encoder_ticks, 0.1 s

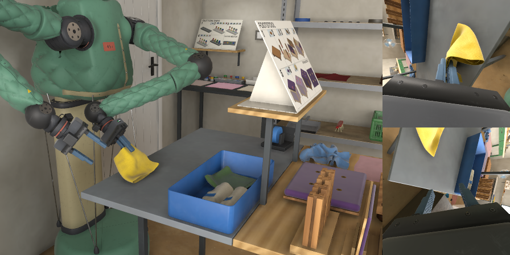R joints 11 110 -55 123 20 13 -38, 515 -566 957, 59 49 -64, 49 41 76, 60. L joints 77 -16 -115 105 -150 105 37, 483 -345 891, 79 0 -62, -62 0 -79, 5. Torso joints 763. Base. Camera 1311 -1423 1385, -44 85 -28, 88 47 2
2169,3296,1417,3443,2272,2199,1620,60,2924,1871,736,3245,339,3246,2470,5,763,0,0,2048

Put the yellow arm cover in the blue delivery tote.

2169,3296,1417,3443,2273,2199,1619,60,2918,1866,736,3240,341,3245,2472,6,763,0,0,2048
